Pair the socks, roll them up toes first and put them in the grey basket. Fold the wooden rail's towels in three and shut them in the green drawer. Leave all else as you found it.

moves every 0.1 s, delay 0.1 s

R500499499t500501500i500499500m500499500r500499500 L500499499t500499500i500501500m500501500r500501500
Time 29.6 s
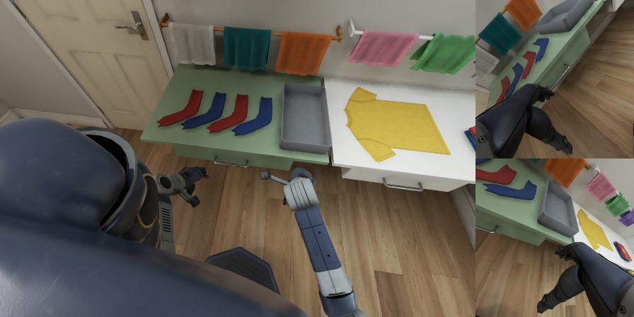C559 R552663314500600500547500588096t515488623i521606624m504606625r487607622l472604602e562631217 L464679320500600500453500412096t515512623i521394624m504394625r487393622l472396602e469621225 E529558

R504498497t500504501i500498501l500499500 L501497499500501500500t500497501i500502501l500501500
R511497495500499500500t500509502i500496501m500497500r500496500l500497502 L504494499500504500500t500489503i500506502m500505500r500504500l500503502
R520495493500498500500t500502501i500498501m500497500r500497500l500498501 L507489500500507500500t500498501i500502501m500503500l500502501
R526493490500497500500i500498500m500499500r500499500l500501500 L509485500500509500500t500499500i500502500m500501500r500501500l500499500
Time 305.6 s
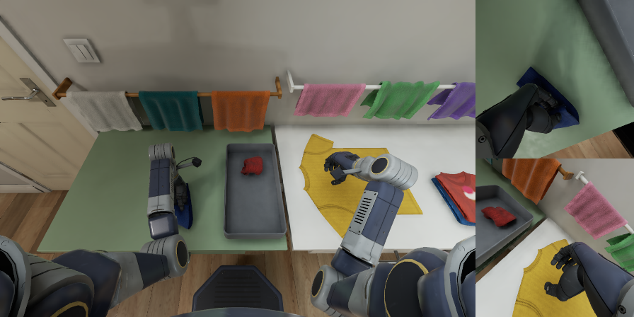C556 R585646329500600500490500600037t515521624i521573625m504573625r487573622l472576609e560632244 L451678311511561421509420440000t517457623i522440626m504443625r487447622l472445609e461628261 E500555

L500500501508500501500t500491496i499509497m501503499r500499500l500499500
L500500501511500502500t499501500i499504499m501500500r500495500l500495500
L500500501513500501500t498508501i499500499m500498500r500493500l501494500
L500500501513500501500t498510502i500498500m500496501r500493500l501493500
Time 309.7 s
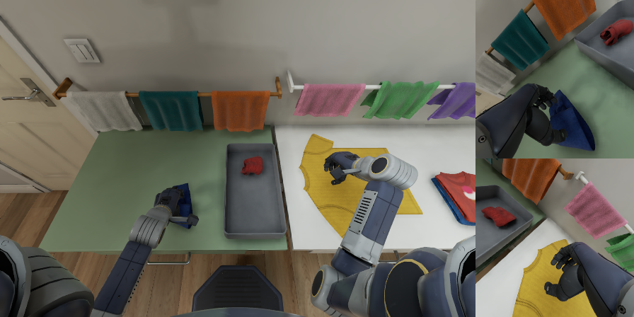C556 R585646330500600500490500600037t515521624i521573625m504573625r487573622l472576609e560632245 L450671310499599512508512401059t515490624i521416625m504416626r487416622l472414609e434621202 E500555

L499501494499503500500i500497500m500497500l500497499
L499500495500503500500t501506500i500495500m500494500r500495500l500497499
L498500495500503500500t501504500m500497500
L498501496499503500500t500506500i500494500m500494500r500494500l500497499
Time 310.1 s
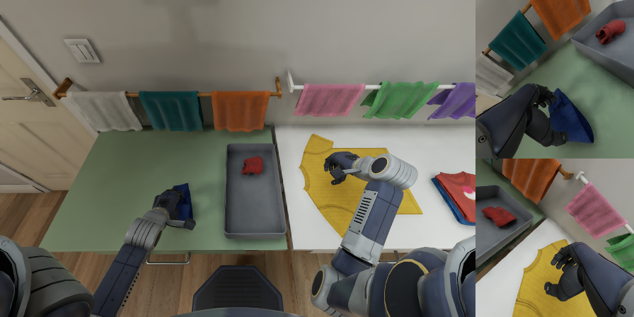C556 R585646330500600500490500600037t515521624i521573625m504573625r487573622l472576609e560632245 L449672308500599512504512401070t515496624i521411625m504411626r488410622l473410608e432619200 E500555

L499501496i500496500m500496500r500496500
L499501496499502500500t500505500i500495500m500494500r500494500l500496499
L499501497500503500500t500504500i500496500l500496499
L500502497500503500500t500505500i500495500m500495500r500495500l500494498
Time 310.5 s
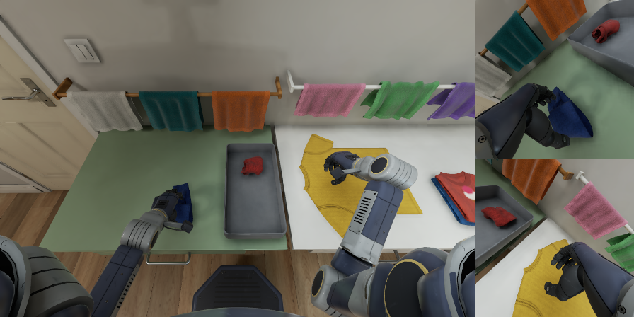C556 R585646330500600500490500600037t515521624i521573625m504573625r487573622l472576609e560632245 L449673306500599510499510401083t515502624i521404626m504404626r487403622l472405607e429618199 E500555

L499502498499503500500t500504500l500495498
L499502498t500505500i500496500m500495500r500495500l500495497
L500503498500502500500i499497500
L500509499501502500500
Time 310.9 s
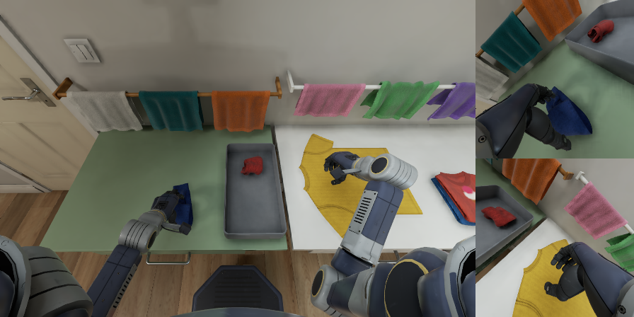C556 R585646330500600500490500600037t515521624i521573625m504573625r487573622l472576609e560632245 L449674306500600509496509401094t515508624i522399625m504399626r487398622l473401605e428617200 E500555

L500516499502501500500i500499500m500499500
L500520499503500499500l499496498
L500519499t500499500i500501500m500501499r500501500l499497499
L500513499502500500500t500495502m500501500
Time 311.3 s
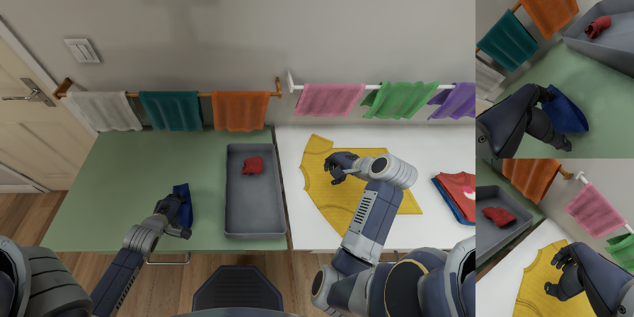C556 R585646330500600500490500600037t515521624i521573625m504573625r487573622l472576609e560632245 L449681306501599512495512401096t515509624i521397625m504398626r487397622l473401605e428617200 E500555

L501505499502500500500t500496500i500502500m500502500r500503500l500501501
L501501498502500500500t500496501r500503500l500502501
L500500497502500500500t500490501i500505501m500503500r500505500l500504502
L499500497502500500500t500499500i500505500m500505500r500504500
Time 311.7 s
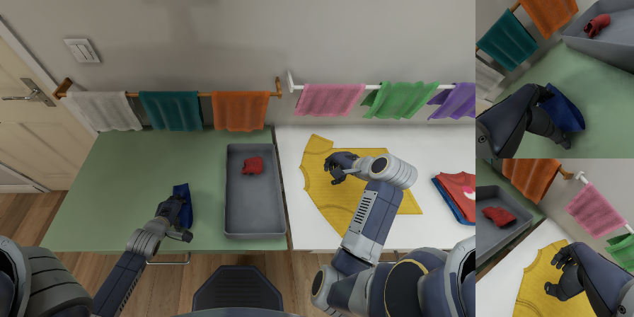C556 R585646330500600500490500600037t515521624i521573625m504573625r487573622l472576609e560632245 L449684306501599515495515401089t515504625i521400626m504400625r487400622l473402606e429617199 E500555

L499500497502500500500r500504500l500503501
L500499497t500503498i500502499m500505500r500504500
L500499496501500500500t500499499i500503500m500505500r500505500l500504501
L500500496502500500500t500497500i500505500m500505500r500505500
